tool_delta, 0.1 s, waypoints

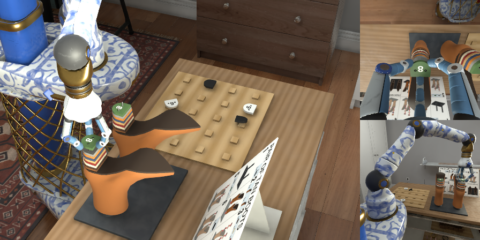R -235 840 879, 1 100 -2, 80 1 60, 36, tips 0 -25 146, 23 14 146, -23 13 146. Base. Camera 1100, -1 66 75, 100 2 0

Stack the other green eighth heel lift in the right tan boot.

R500500511499501500486t500514494i481491491m518489491 B501500500
